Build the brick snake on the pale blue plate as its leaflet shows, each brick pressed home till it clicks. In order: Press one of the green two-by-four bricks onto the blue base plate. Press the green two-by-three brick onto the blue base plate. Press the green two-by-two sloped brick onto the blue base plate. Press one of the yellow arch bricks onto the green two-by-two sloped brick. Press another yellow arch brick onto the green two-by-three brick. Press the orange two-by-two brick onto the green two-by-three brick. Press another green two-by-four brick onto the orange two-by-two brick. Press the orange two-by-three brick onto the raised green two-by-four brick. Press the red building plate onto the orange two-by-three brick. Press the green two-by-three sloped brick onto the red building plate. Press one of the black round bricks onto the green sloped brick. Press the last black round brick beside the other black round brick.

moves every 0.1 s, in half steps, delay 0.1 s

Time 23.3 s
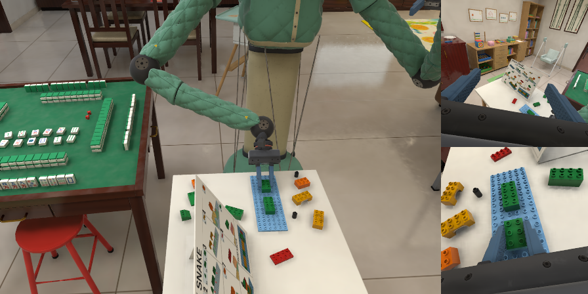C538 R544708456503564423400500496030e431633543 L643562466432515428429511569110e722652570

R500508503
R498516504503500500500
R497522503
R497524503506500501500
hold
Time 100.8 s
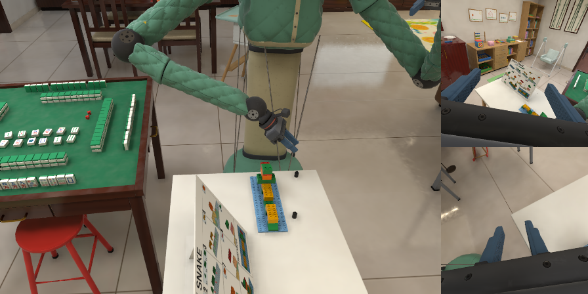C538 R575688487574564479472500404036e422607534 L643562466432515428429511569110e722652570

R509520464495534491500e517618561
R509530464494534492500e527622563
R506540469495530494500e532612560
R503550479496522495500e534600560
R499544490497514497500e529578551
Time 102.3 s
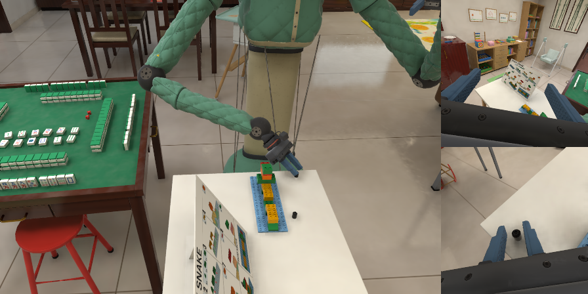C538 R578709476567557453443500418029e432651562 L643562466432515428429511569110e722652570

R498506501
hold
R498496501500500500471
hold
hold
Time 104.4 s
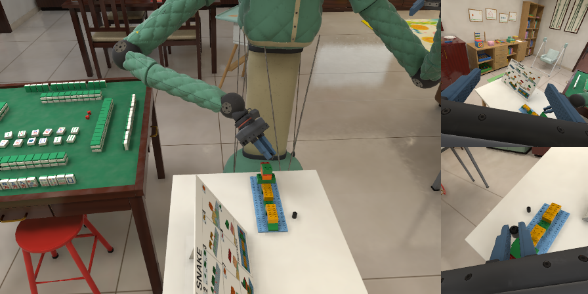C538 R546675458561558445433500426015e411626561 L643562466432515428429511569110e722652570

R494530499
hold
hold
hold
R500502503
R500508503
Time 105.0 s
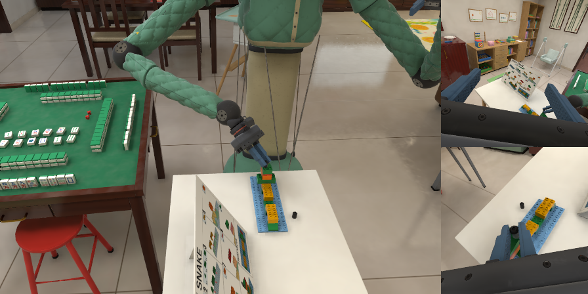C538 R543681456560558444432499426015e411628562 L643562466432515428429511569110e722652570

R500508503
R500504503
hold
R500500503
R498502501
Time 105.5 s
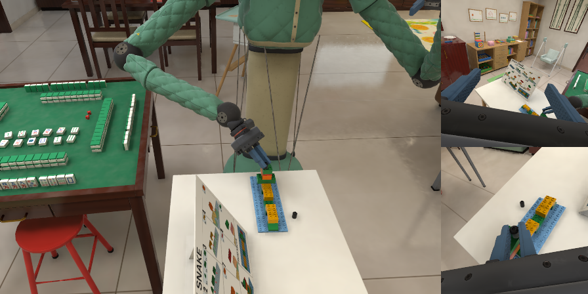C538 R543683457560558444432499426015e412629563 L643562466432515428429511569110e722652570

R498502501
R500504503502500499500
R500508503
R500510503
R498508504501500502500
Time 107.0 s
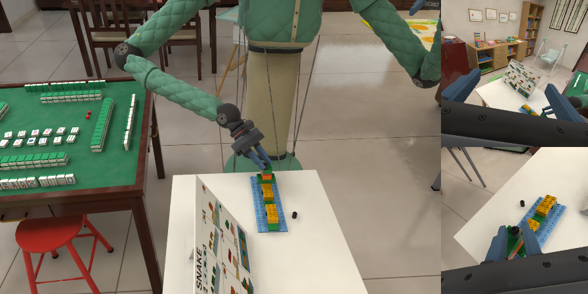C538 R544683457561557445433500426025e412630563 L643562466432515428429511569110e722652570

R522460474506482508500e516454435
R539490460510470512500e539456410
R547510450510466515500e555452397
R546518449508466516504e564456399
R543524451508466516500e573474410
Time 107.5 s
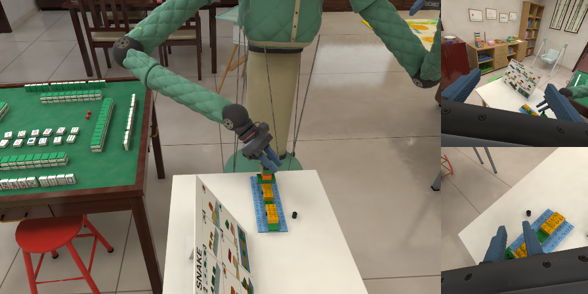C538 R552679446565567463450500413032e418618545 L643562465432515428429511569110e722652570

R543526451507466515500e581490419
R541532453506466516500
R541538453504466517504
R537548456503470516500
R530556462502476514500
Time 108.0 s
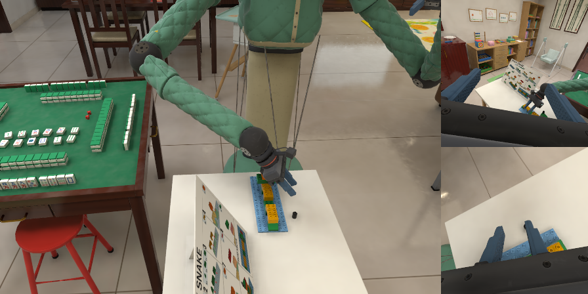C538 R564689432561578488481500402036e438615525 L643562466432515428429511569110e722652570

R519558476501484510500
R508550491499492506500
R500530497
hold
hold
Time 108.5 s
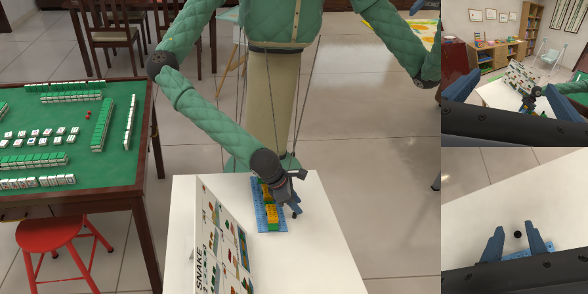C538 R568702427557582495491500400036e453620518 L643562466432515428429511569110e722652570

hold
R500516503500500500496
R500536503500500500492
R498546501
R497538500
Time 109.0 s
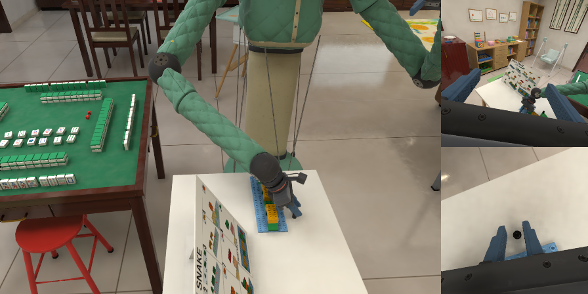C538 R568707427557582495491500400028e454622519 L643562466432515428429511569110e722652570

R497524503
hold
hold
R500496503498500501472
hold
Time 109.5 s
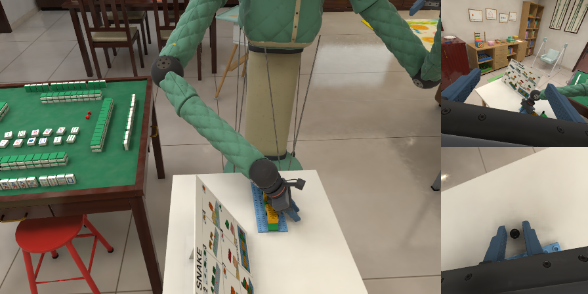C538 R568712427557582495491500400028e456625519 L643562466432515428429511569110e722652570

hold
R498496501
R498490501
R498466501
R498436504
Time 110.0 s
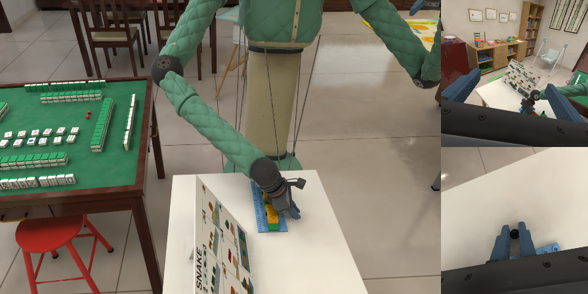C538 R568711427557582495491500400015e456625519 L643562466432515428429511569110e722652570

R495412509
R488400517502498499500
R482398528502496499500
R474400540500494500500e454452504
R463412559500492500500
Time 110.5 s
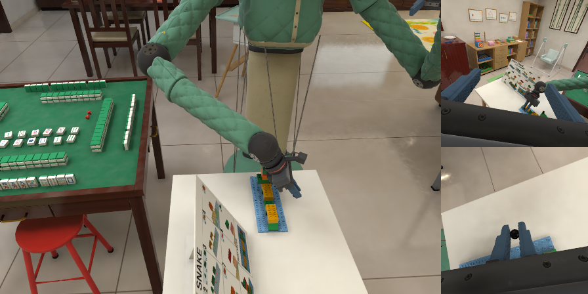C538 R566687432557582496493500400015e446614519 L643562466432515428429511569110e722652570

R456428573502490499500
R448446585502490499500
R447464586502490499500
R452494577502490499500
R463522562502492499500
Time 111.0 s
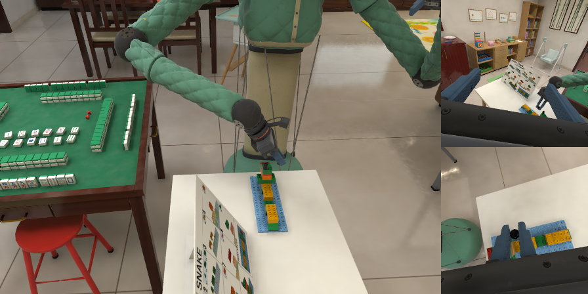C538 R553672452557582500501499400015e426604529 L643562466432515428429511569110e722652570

R478544536
R492552515
R497532503
R498510501
hold
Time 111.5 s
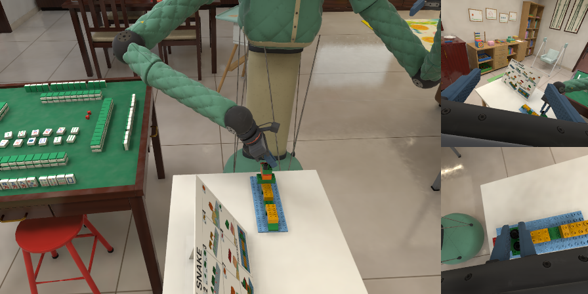C538 R550682458558582502504500400015e422609535 L643562465432515428429511569110e722652570

hold
hold
hold
R496502501
R493506501
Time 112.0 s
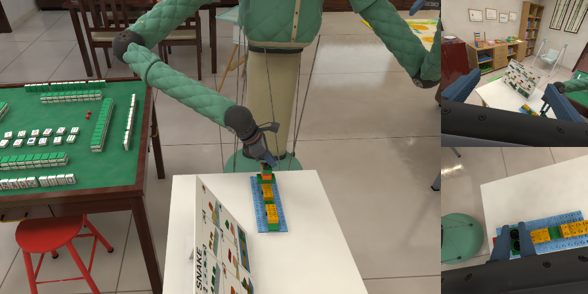C538 R550682458558582502503500400015e422608535 L643562466432515428429511569110e722652570

R494506502
R495504504
R497502503
R498500501e509498489
R498500501e509498489
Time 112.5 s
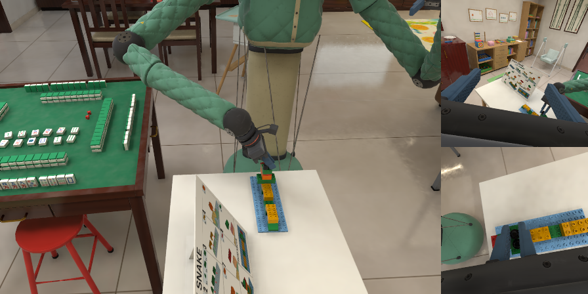C538 R549684458558582502503500400015e422609536 L643562466432515428429511569110e722652570

R498502501e509506495
R498504504
R498506504
R498508504500500503500
R498508504
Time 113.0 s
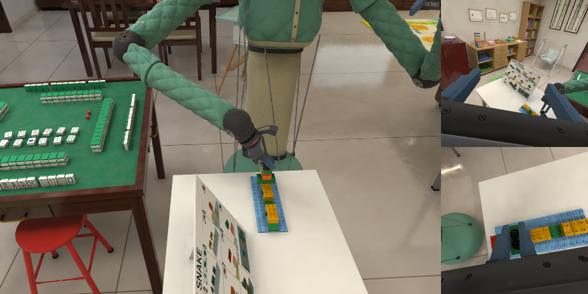C538 R549685458558582502503500400015e422609535 L643562466432515428429511569110e722652570

hold
hold
R498502504
R500500503500500500510
hold
hold
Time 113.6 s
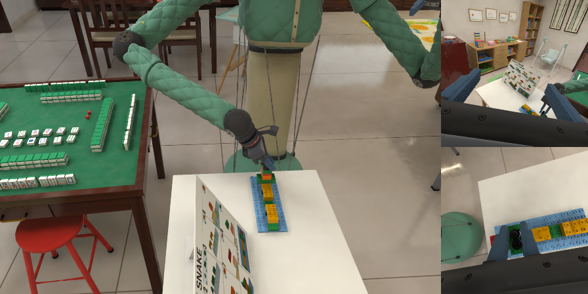C538 R549685458557582502503500400025e422609535 L643562465432515428429511569110e722652570

hold
R497490503
R497466503
R494438499500500500511
R480416491
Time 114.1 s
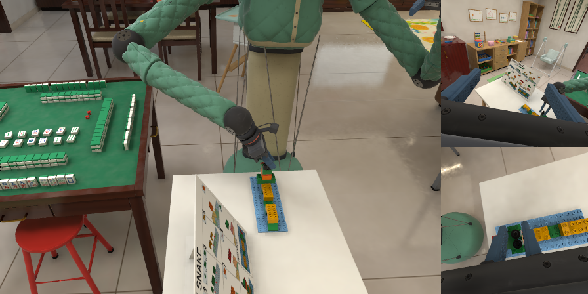C538 R549681458557582502503500400025e422608535 L643562466432515428429511569110e722652570

R462412482500500500528
R443416472
R428430464500500500522
R416440455e481470508
R413452455500500500515e485476507
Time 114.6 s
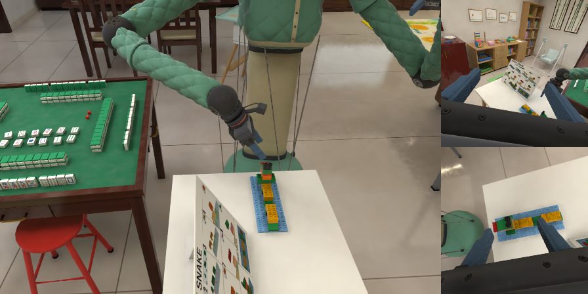C538 R535660450557582502503500400076e415598538 L643562466432515428429511569110e722652570

R423460460e491480502
R438470469
R465482483
hold
hold
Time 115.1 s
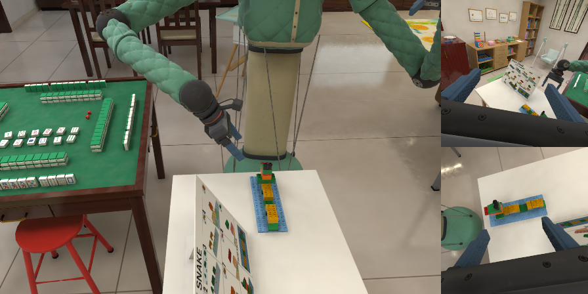C538 R519652442557582502503500400090e410592540 L642562466432515428429511569110e722652570

hold
hold
hold
hold
hold
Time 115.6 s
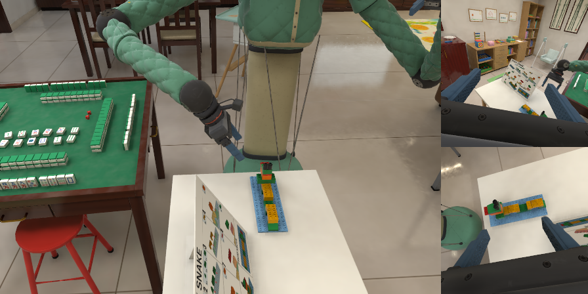C538 R519653442557582502503500400090e410592540 L643562466432515428429511569110e722652570

hold
hold
hold
hold
hold
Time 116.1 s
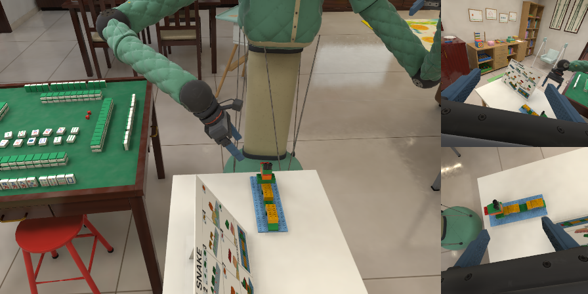C538 R519653442557582502503500400090e410592540 L643562466432515428429511569110e722652570

done
